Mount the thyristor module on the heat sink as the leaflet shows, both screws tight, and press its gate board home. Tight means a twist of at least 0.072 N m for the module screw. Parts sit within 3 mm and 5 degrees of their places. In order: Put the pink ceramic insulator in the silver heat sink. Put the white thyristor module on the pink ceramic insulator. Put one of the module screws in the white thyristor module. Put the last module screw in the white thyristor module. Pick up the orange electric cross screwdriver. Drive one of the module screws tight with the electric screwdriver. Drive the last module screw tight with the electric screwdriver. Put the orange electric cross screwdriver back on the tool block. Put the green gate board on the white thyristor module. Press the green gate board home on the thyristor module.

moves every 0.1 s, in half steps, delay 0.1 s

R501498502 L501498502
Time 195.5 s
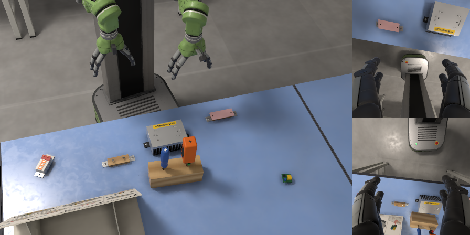C554 R453772510500600500591500542126t518426647i518574647m482574647r482426647e423737576 L525772511500600500409500458126t518574647i518426647m482426647r482574647e518736583

L503486490
R499500503 L507466474
L509446456
L512434445
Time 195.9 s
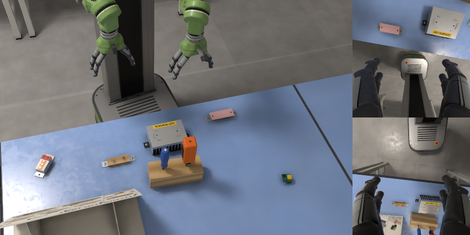C554 R453772511500600500591500542126t518426647i518574647m482574647r482426647e423737576 L526766505500600501409500458126t518574647i518426647m482426647r482574647e519730576

L515426437
L517424436
L515422437
L515422437
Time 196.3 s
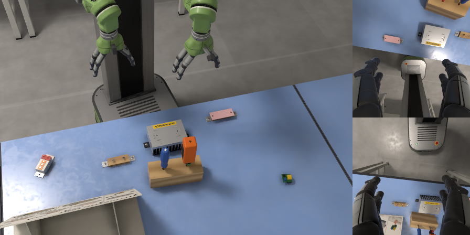C554 R453772510500600500591500542126t518426647i518574647m482574647r482426647e423737576 L530750491500600501409500458126t518574647i518426647m482426647r482574647e522714562

L516424439
L516424439
Re501502497 L514430444e510426447
L513436448
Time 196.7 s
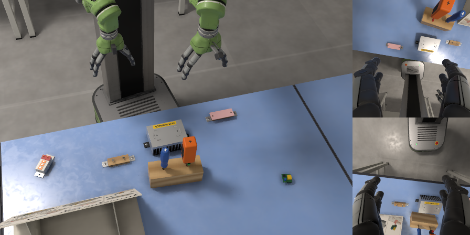C554 R453772510500600500591500542126t518426647i518574647m482574647r482426647e423737576 L533735478500600501409500458126t518574647i518426647m482426647r482574647e523702551

L512446457
L508456465
L504470477
L504486492
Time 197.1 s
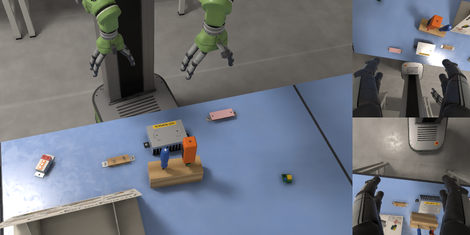C554 R453772510500600500591500542126t518426647i518574647m482574647r482426647e423737576 L535725469500600501409500458126t518574647i518426647m482426647r482574647e525688542

hold
hold
hold
hold
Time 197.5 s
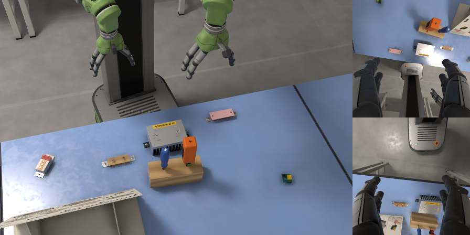C554 R453772510500600500591500542126t518426647i518574647m482574647r482426647e423737576 L535724469500600500409500458126t518574647i518426647m482426647r482574647e525687541

hold
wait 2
B501501500
B507504496
B517509491
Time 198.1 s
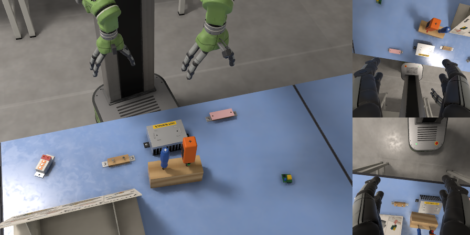C554 R453772510500600500591500542126t518426647i518574647m482574647r482426647e424737575 L535724468500600500409500458126t518574647i518426647m482426647r482574647e526687540

B529516485
B538521481
B544524477
B548525476
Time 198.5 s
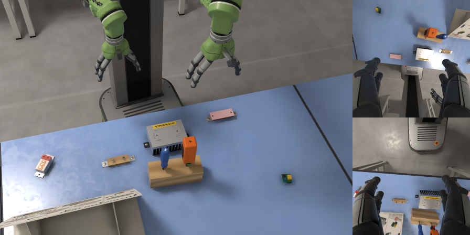C554 R462772500500600500593500537126t518426647i518574647m482574647r482426647e436737567 L542724453500600500407500463126t518574647i518426647m482426647r482574647e537687526

B548526476
B545524477
B538521479
B529516484
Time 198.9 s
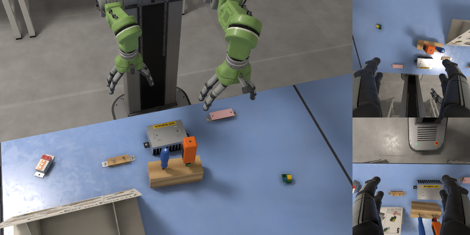C554 R472772487500600500595500531126t518426647i518574647m482574647r482426647e448737558 L549724435500600500405500469126t518574647i518426647m482426647r482574647e546687511

B519510490
hold
L493496509
hold
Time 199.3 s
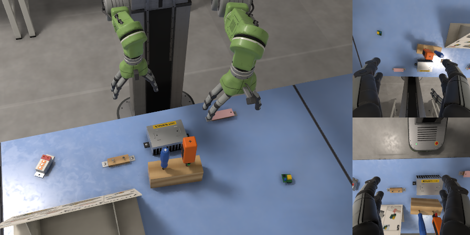C554 R475772483500600500596500528126t518426647i518574647m482574647r482426647e454737553 L551724429500600501404500471126t518574647i518426647m482426647r482574647e551687503

hold
hold
hold
hold
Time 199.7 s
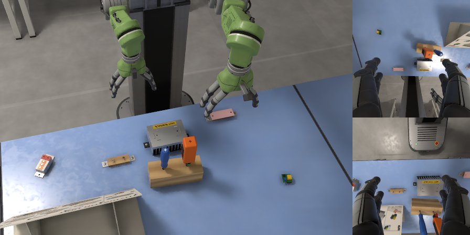C554 R474772484500600500596500528126t518426647i518574647m482574647r482426647e454737552 L549724430500600500404500472126t518574647i518426647m482426647r482574647e550687503

hold
hold
hold
R526508507500488500500t500503500i500498500m500498500r500502500
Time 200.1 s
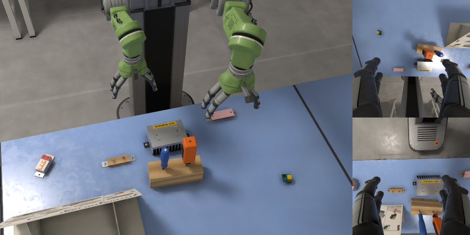C554 R474772483500600500596500528126t518426647i518574647m482574647r482426647e454737552 L550724430500600500404500471126t518574647i518426647m482426647r482574647e551687503

R557520509500476500500t500508500i500492500m500492500r500508500
R577530512500464500500t500512500i500488500m500488500r500512500
R588534514500456500500t500510500i500489500m500489500r500511500e503520478
R596536518499452498500t500508500i500490500m500490500r500511500e508510476
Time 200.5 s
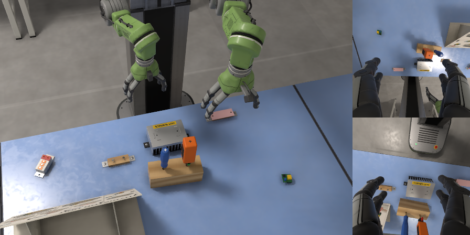C554 R487777485499600500588500548111t518437647i518563647m482563647r482437647e454741550 L550724430500600500404500471126t518574647i518426647m482426647r482574647e551687503

R597536520499450498500t500505500i500489500m500489500r500511500e514510474
R595534521499448498500t500505500i500489500m500489500r500511500
R596534518499446498500t500506500i500489500m500489500r500511500
R597536515501444496500t500507500i500489500m500489500r500511500
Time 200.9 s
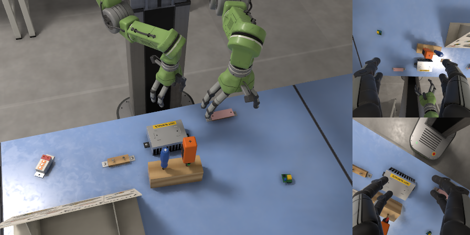C554 R508785489498600500564501577090t518444647i518550647m482550647r482450647e457743544 L550724430500600500404500471126t518574647i518426647m482426647r482574647e551687503

R597536515501444496500t500508500i500489500m500489500r500511500
R595534516499446498500t500508500i500489500m500489500r500511500
R596534518499446498500t500509500i500495500m500495500r500505500
R594536519501446496500t500509500i500495500m500495500r500505500
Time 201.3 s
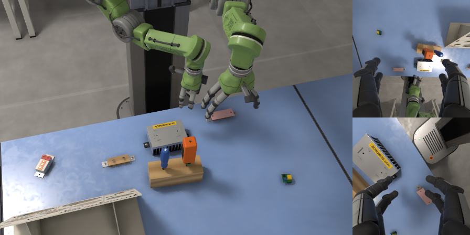C554 R529793492498600500527501596067t518454647i518538647m482538647r482463647e467746537 L550724430500600500404500471126t518574647i518426647m482426647r482574647e551687503

R591534516501448496500t500509500
R584530514499454496500t500503500i500492499m500492499r500508499
R578528514499460496500t500514497i500477494m500477494r500523494
R566524512499468496500t500503499i500497499m500497499r500502499
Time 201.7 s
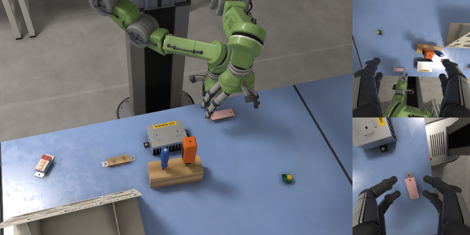C554 R548801495499600500490500600052t518463647i518531646m482531646r482469646e480747532 L550724430500600500404500471126t518574647i518426647m482426647r482574647e551687503

R555520510499474498500i500507501m500507501r500493501
R543516506499480498500t500496501
R532512505499486496500
R516504503
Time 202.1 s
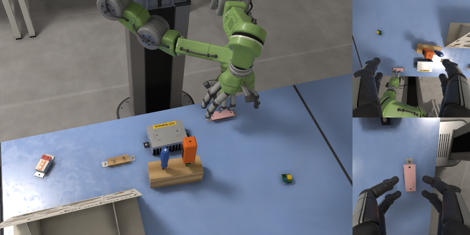C554 R560805497499600500472500596050t518466646i518532646m482532646r482468646e490746529 L550724430500600500404500471126t518574647i518426647m482426647r482574647e551687503

R503500501501498497500
R498498501
hold
hold
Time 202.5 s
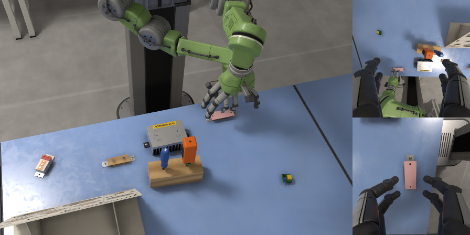C554 R561806497500600500470500595051t518466646i518534647m482534647r482467647e491746529 L550724430500600500404500471126t518574647i518426647m482426647r482574647e551687503

hold
R500524500
R500550500498502501500
R498558501
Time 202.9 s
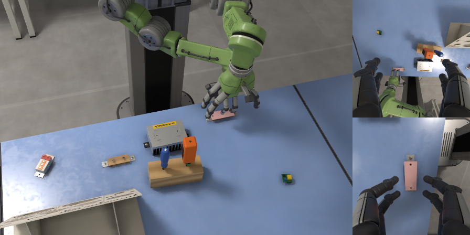C554 R562810497500600500470500595051t518466646i518534647m482534647r482467647e491747529 L550724430500600500404500471126t518574647i518426647m482426647r482574647e551687503

R500552500500502500500
R498540501 L499498503
R498530501
R498516501
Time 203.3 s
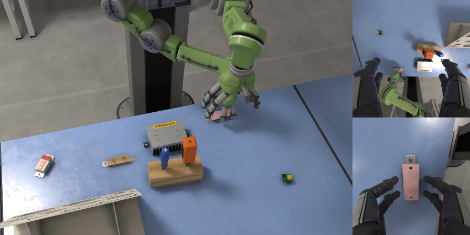C554 R562820497499600500472500596051t518466646i518534647m482534647r482467647e492750529 L550724430500600500404500471126t518574647i518426647m482426647r482574647e551687503

R499504503
hold
hold
R498498501
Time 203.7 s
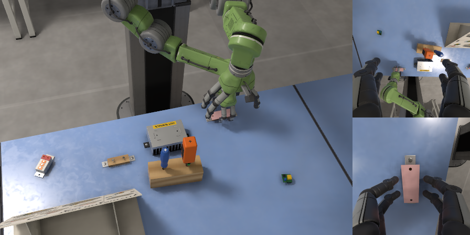C554 R562821497500600500471500596051t518466646i518534647m482534647r482467647e492750529 L550724430500600500404500471126t518574647i518426647m482426647r482574647e551687503

hold
hold
R498498501
hold
R499498503
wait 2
Rt500505500i500495500m500495500r500505500
hold
R498498501t500505500i500495500m500495500r500505500
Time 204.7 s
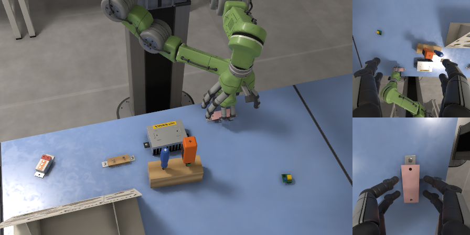C554 R561821497500600500471500596049t518467646i518533647m482533647r482467647e492750529 L550724430500600500404500471126t518574647i518426647m482426647r482574647e551687503

Rt500505500i500495500m500495500r500505500
Rt500505500i500495500m500495500r500505500
Rt500505500i500495500m500495500r500505500
Rt500505500i500495500m500495500r500505500
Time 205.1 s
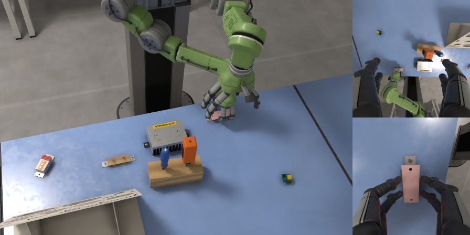C554 R561821497500600500471500596036t518474646i518526647m482526647r482474647e492750529 L550724430500600500404500471126t518574647i518426647m482426647r482574647e551687503

Rt500505500i500495500m500495500r500505500
Rt500501500i500498500m500498500r500502500
Rt500504499i500493498m500493498r500506498
Rt500505498i500491497m500491497r500508497
Rm500492497
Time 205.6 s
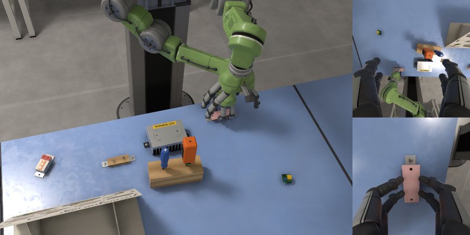C554 R561821497500600500471500596030t518478647i518523647m482523647r482477647e492750529 L550724430500600500404500471126t518574647i518426647m482426647r482574647e551687503

Rt500506498i500492498m500492498r500508498
Ri500492498m500492498r500509498
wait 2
R496474499
R488448496
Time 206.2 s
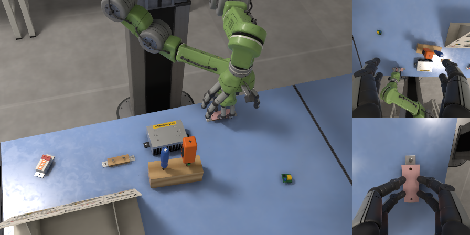C554 R561820497500600500471500596022t518482645i518520646m482520646r482479646e491750529 L550724430500600500404500471126t518574647i518426647m482426647r482574647e551687503

R462442482
R431452468
R414460457
R410466452
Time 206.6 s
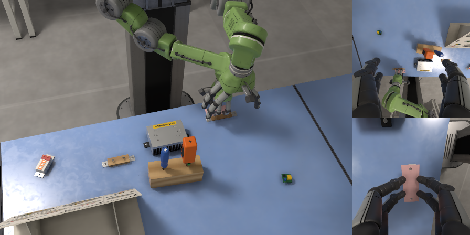C554 R551809492501600500471500596022t518482645i518520646m482520646r482479646e482750530 L550724430500600500404500471126t518574647i518426647m482426647r482574647e551687503

R409474450
R409480450
R410484448
R410486448
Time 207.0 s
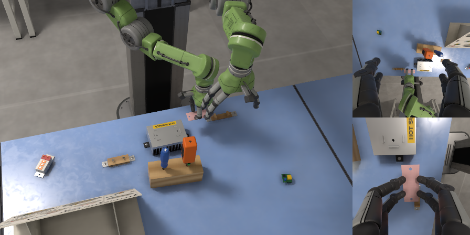C554 R534804482501600500472500596022t518482645i518520646m482520646r482479646e474749530 L550724430500600500404500471126t518574647i518426647m482426647r482574647e551687503

R414492451
R420496455
R429500458
R441504466
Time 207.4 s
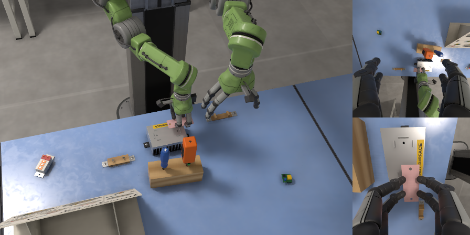C554 R516803471501600500471500596022t518482645i518520646m482520646r482479646e467749531 L550724430500600500404500471126t518574647i518426647m482426647r482574647e551687503

R457512475
R473520484
R487522494
R496518501
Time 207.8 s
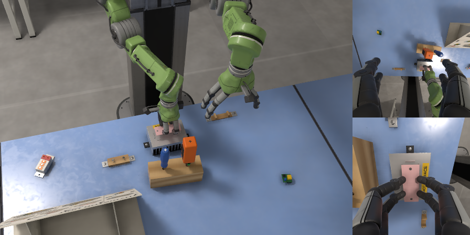C554 R506806465500600500471500596022t518482645i518520646m482520646r482479646e465749530 L550724430500600500404500471126t518574647i518426647m482426647r482574647e551687503

hold
R501500502
hold
hold
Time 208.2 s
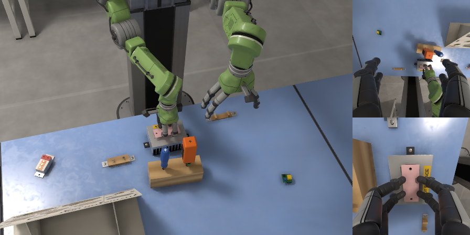C554 R505808464500600500471500596022t518482645i518520646m482520646r482479646e465750530 L550724430500600500404500471126t518574647i518426647m482426647r482574647e551687503

hold
hold
hold
R501500504
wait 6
R501504502
R503512503
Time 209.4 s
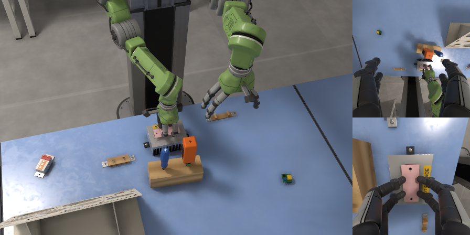C554 R505808465500600500471500596022t518482645i518520646m482520646r482479646e465750531 L550724430500600500404500471126t518574647i518426647m482426647r482574647e551687503

R503514503
R501512502
hold
hold
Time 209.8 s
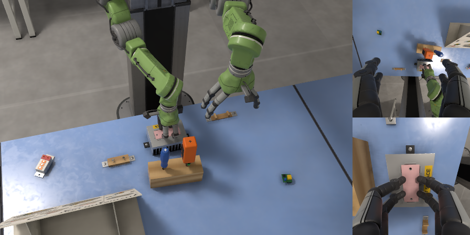C554 R506811465500600500471500596022t518482645i518520646m482520646r482479646e465751530 L550724430500600500404500471126t518574647i518426647m482426647r482574647e551687503

R499502503
Rt500500499i500497499m500496499r500505499
Rt500493501i500505500m500505500r500496500
R499500503t500488501i500511500m500511500r500491500
R499492503t500489502i500511501m500512501r500489501
R501482502m500508501r500490501
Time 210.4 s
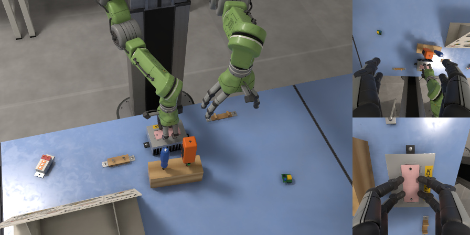C554 R506811465500600500471500596037t518473646i518526646m482526646r482475646e465751531 L550724430500600500404500471126t518574647i518426647m482426647r482574647e551687503

R501472502r500496500
R501468502t500499500m500501500
R501476502
hold
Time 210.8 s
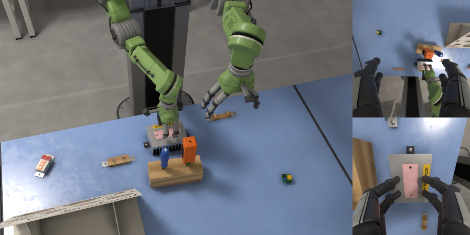C554 R506806465500600500472500596045t518470647i518530647m482531647r482469647e465750531 L550724430500600500404500471126t518574647i518426647m482426647r482574647e551687503

hold
hold
R477494485500512500500t500498500i500503500m500502500r500498500
R452488467500526500500e494490485
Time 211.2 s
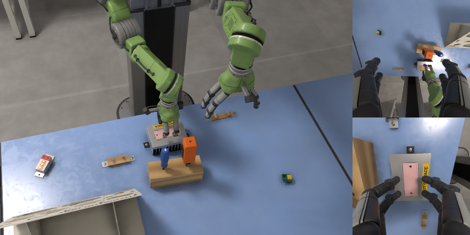C554 R505805464500600500472500596046t518469647i518531647m482531647r482469646e465749530 L550724430500600500404500471126t518574647i518426647m482426647r482574647e551687503

R430484455500538500500i500502500e493490481
R416486452500546500500e490494478
R408490453500552500500e487498477
R406490458499554503500e485496478
